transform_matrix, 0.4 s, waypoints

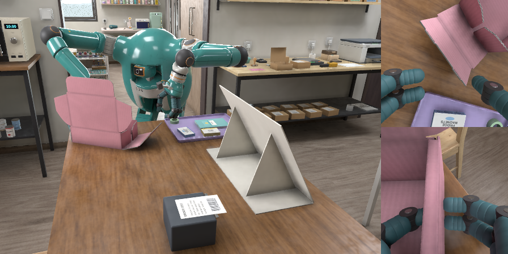R 583 -161 14, 66 -1 -75, -3 -100 -1, 4, tips 0 -16 130, 12 6 129, -12 5 129. L 562 219 135, 8 -33 -94, -67 -72 19, 55, tips 0 42 142, 12 -30 131, -12 -30 131. Base. Camera 1648 544 545, -91 -18 -38, -20 98 2
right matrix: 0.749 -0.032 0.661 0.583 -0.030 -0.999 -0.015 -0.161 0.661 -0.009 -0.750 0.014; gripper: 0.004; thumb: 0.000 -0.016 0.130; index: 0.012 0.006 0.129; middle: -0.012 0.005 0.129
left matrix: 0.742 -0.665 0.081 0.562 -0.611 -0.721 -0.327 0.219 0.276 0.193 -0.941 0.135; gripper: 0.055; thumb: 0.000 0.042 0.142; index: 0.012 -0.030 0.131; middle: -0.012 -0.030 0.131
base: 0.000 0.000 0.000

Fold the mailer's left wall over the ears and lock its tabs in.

right matrix: 0.726 -0.044 0.686 0.583 -0.023 -0.999 -0.039 -0.164 0.687 0.012 -0.727 -0.001; gripper: 0.000; thumb: 0.000 -0.004 0.124; index: 0.012 -0.001 0.127; middle: -0.012 -0.001 0.127
left matrix: 0.909 -0.403 0.105 0.573 -0.359 -0.887 -0.291 0.243 0.211 0.227 -0.951 0.117; gripper: 0.034; thumb: 0.000 0.031 0.135; index: 0.012 -0.025 0.129; middle: -0.012 -0.025 0.129
